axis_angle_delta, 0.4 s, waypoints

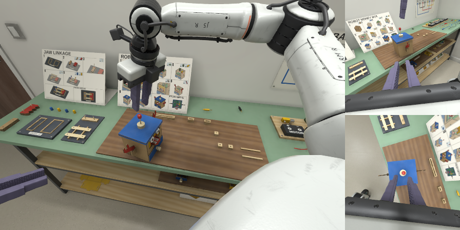R 525 -228 260, 27 5 -96, 23 -97 1, 30. L 512 93 174, 12 -91 -39, -99 -13 0, 20. Base. Head -39 40. Camera 137 -53 559, 60 -48 -64, -63 -78 0

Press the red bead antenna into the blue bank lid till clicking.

right position: -3.8 0.0 2.4; rotation: 0.25 -0.97 0.00 12.4
left position: -0.2 1.7 0.8; rotation: -0.31 0.22 -0.92 0.1
base: 0.0 0.0 0.0
